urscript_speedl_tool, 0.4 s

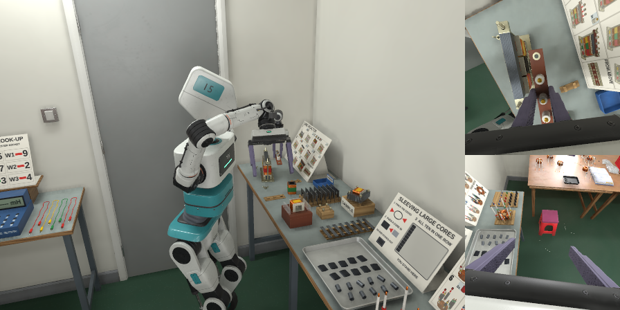R 125 593 1251, 6 77 -64, -100 0 -10, 128. L 240 895 2122, 0 100 0, 100 0 -1, 29. Base. Camera 1060, -2 38 92, 100 5 0

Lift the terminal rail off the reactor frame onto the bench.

speedl(in_tool([0.000, 0.000, 0.000, 0.00, 0.00, 0.00]), a=5) # right
rq_move(0) # right
speedl(in_tool([-0.025, 0.024, 0.062, 0.00, 0.00, 0.00]), a=5) # left
rq_move(255) # left
set_base([0.000, 0.000, 0.000])
